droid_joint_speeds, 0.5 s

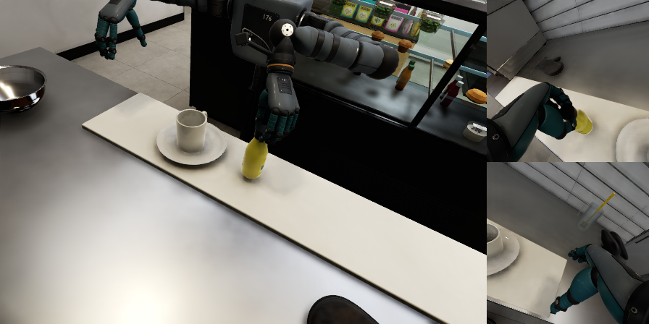R joints 82 69 -54 115 -103 87 -131, 448 -240 209, 0 14 -99, 100 -5 -1, 96, tips 15 -13 123, 21 106 124, 4 106 125, -13 107 122, -28 104 102. L joints 101 52 -88 114 61 -98 108, 489 209 169, 15 -14 -98, -68 -73 0, 28, tips 15 -27 124, 21 -69 125, 4 -70 125, -12 -64 122, -28 -67 109. Torso joints 768. Camera 1007 371 575, -68 -25 -69, -47 87 15

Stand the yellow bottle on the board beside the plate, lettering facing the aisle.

[0.00, 0.00, 0.00, 0.00, 0.00, 0.00, 0.00, 0.00, 0.000, 0.000, 0.000, 0.000, 0.000, 0.000, 0.000, 0.000, 0.000, 0.000, 0.000, 0.000, 0.000, 0.000, 0.000, -0.07, 0.02, -0.03, 0.04, -0.07, 0.04, 0.05, 0.87, 0.000, 0.000, 0.000, 0.000, 0.000, 0.000, 0.000, 0.000, 0.000, 0.000, 0.000, 0.000, 0.000, 0.000, 0.000, 0.000]
